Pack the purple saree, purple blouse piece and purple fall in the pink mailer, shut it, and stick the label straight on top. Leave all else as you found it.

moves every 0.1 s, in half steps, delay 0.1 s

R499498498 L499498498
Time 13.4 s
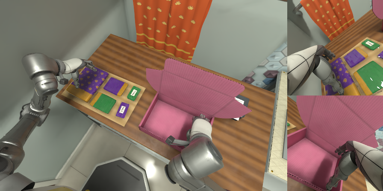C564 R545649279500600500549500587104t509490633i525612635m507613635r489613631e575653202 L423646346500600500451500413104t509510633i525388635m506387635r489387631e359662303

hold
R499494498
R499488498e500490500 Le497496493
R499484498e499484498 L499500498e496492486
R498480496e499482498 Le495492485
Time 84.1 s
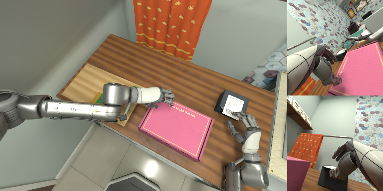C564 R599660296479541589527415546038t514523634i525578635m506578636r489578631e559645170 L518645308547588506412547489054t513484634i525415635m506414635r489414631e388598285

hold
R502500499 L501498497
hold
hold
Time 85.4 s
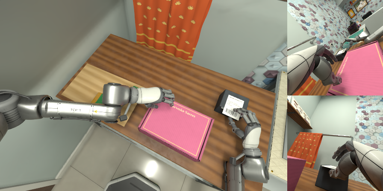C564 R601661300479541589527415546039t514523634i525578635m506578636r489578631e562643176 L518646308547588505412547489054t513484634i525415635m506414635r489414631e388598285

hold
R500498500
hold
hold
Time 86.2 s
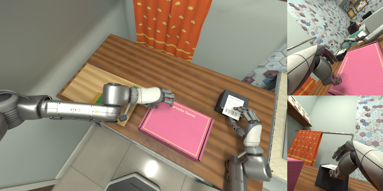C564 R602661302478546586529419551039t514523634i525578635m506578636r489578631e564642176 L518645308547588506412547489054t513484634i525415635m506414635r489414631e388598285

hold
hold
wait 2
R498498496
hold
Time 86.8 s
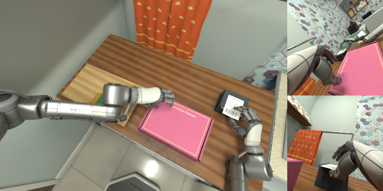C564 R602661302478546586529419551039t514523634i525578635m506578636r489578631e564641176 L518645308547588506412547489054t513484634i525415635m506414635r489414631e388598285

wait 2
Rt501504500i500497500m500495499r500497500
Rt501505500i500496500m500494499r500495500
Rt501505500
Rt501504500i500496500m500495500r500495500
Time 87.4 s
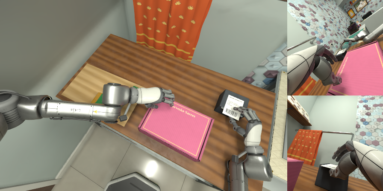C564 R602661302478546586529419551032t515526634i525575635m506574635r489576631e564642176 L518645308547588506412547489054t513484634i525415635m506414635r489414631e388598285

Rt501504500i500496500m500496500r500495500
Ri500496500m500496500r500495500
Rt501504500i500496500m500496500r500495500
Ri500496500m500496500r500495500
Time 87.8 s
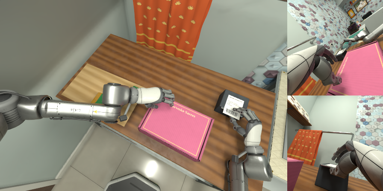C564 R602661302478546586529419551023t515531634i525571635m506569635r489569631e564642176 L518645308547588506412547489054t513484634i525415635m506414635r489414631e388598285

Rt501504500i500496500m500496500r500495500
Rt501504500i500496500m500496500r500495500
Rt501504500i500496500m500496500r500495500
Rt501504500i500496500m500496500r500495500
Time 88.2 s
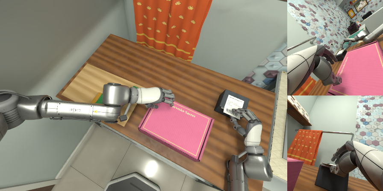C564 R602661302478546586529419551013t516535634i525566635m506564635r489563631e564642176 L518645308547588506412547489054t513484634i525415635m506414635r489414631e388598285

Rt501504500i500496500m500495500r500495500
Rt501504500i500496500m500495500r499495500
Rt501504500i500495500m500495500
Rt501504500i500495500r500500499
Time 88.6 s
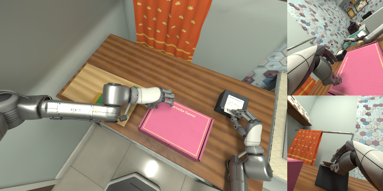C564 R602661302478546586529419551003t517540634i525561635m506558635r489557632e564642176 L518645308547588506412547489054t513484634i525415635m506414635r489414631e388598285

Rt501504500i500495500m501500500r500500499
R499498498t500503499i499499499m500499499r500498499
Rt500507497i499498498m500497498r500499499
Rt501510496i499496498m499495498r500498499
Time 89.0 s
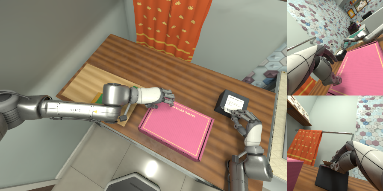C564 R602661302478546586529419551000t517542635i525556636m507557636r488558631e564642176 L518645308547588506412547489054t513484634i525415635m506414635r489414631e388598285

Rt501509496
Rt500509497r500499500
Rt500509497i499496498
Rt500510497
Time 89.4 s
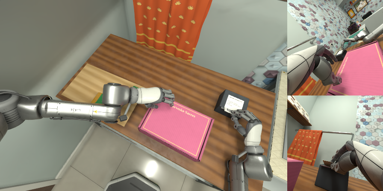C564 R602661302478546586529419551000t517543634i525556635m506557635r488557631e564642176 L518645308547588506412547489054t513484634i525415635m506414635r489414631e388598285

R498494495t500510497r500498499
R494484492t500509497
R492470486t500509497m500495498r500499500
R491454480t500509497
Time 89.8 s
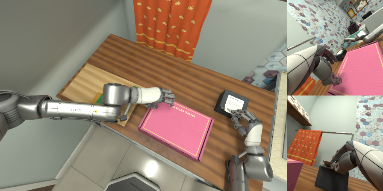C564 R602660302478547586529419551000t517544634i525556635m506557636r488556631e564642174 L518646308547588505412547489054t513484634i525415635m506414635r489414631e388598285

R490440476t500509497
R486436473504498498500t500509497r500499500
R483432470509498496500t500509497
R477428467513498494500t500509497
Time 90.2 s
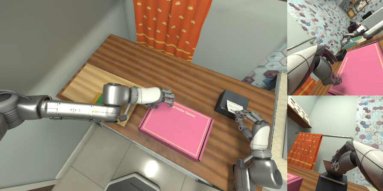C564 R599648297478546586528419551000t517544634i525556635m506556635r488556631e567643165 L518645308547588506412547489054t513484634i525415635m506414635r489414631e388598285

R459438466513498494500t499509497r500499500
R432458469511498495500t499509497
R410480474511498495500t499509497
R399500479509498496500t499509497r500499500
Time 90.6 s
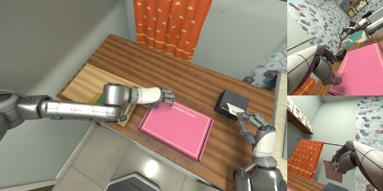C564 R590636290479540589525414545000t517544634i525556635m506556635r488555631e564646156 L518645308547588505412547489054t513484634i525415635m506414635r489414631e388598285

R396508482507498497500t499509497
R398510481507498497500t499509497
R397510480507498497500t499509497r500499500e403518488
R397510480507498497500t499509497m500495497
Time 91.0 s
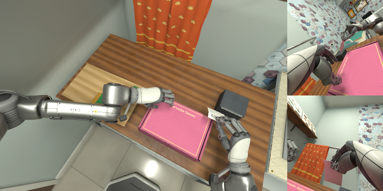C564 R568636286480536591522411540000t517544634i525556635m506556635r488554631e546651151 L518645308547588505412547489054t513484634i525415635m506414635r489414631e388598285

R398510481505498498500t499509497
R398512481505498498500t499509497i499496499r500499500
R397510480507498497500t499509497m499496498e419498481
R397510480506498499500t499509497e435494476
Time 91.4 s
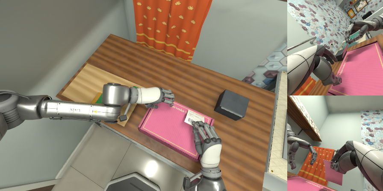C564 R545639282481533593519409536000t517544634i525557635m507555635r488553631e524653147 L518645308547588505412547489054t513484634i525415635m506414635r489414631e388598285

R421508484504498498500t499509497r500499500e457494482
R466502491t499509497e486498493
Rt499509497e504502500
R504500498t498509497r500499499
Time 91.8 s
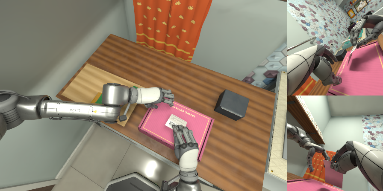C564 R528640280481530593517407533000t517544634i524557635m506555635r488552631e513652143 L517645308547588506412547489054t513484634i525415635m506414635r489414631e388598285

Rt498509497
Rt498509497
R500502496501498502500t498509497
R500520496497492503500t498509497e533504496
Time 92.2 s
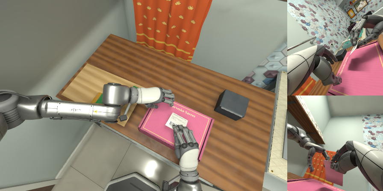C564 R529641280480530593517407534000t517544634i524557635m506555635r488551630e513652143 L518645308547588505412547489054t513484634i525415635m506414635r489414631e388598285

R501538493493488503500t498509497e557504490
R500542491489490505500t498509497
R498538490484496507500t498509497
R495534489482500508500t498509497
